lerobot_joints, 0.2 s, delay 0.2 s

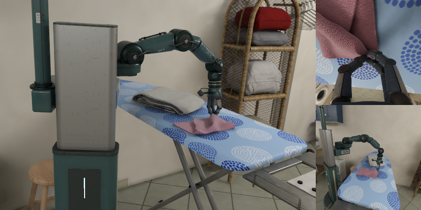R joints 74 -8 68 60 -13 53 -82, 242 -543 928, -16 -7 -98, 90 40 -17, 0, tips 0 -9 122, 10 6 123, -10 0 122. Torso joints 788. Camera -1167 -163 1385, 95 -8 -29, -6 -100 6
{"j1.pos": 73.6, "j2.pos": -8.0, "j3.pos": 67.5, "j4.pos": 60.1, "j5.pos": -12.5, "j6.pos": 53.2, "j7.pos": -82.0, "grip.pos": 0, "thumb_x.pos": 0.0, "thumb_y.pos": -9.5, "thumb_z.pos": 121.6, "index_x.pos": 9.7, "index_y.pos": 6.0, "index_z.pos": 123.3, "middle_x.pos": -9.7, "middle_y.pos": 0.0, "middle_z.pos": 122.4, "t1.pos": 788.2}

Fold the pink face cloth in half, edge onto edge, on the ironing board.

{"j1.pos": 71.8, "j2.pos": -7.5, "j3.pos": 70.4, "j4.pos": 54.9, "j5.pos": -12.1, "j6.pos": 55.7, "j7.pos": -81.4, "grip.pos": 0, "thumb_x.pos": 0.0, "thumb_y.pos": -8.8, "thumb_z.pos": 121.8, "index_x.pos": 9.7, "index_y.pos": 4.3, "index_z.pos": 122.8, "middle_x.pos": -9.7, "middle_y.pos": -0.4, "middle_z.pos": 122.1, "t1.pos": 788.2}
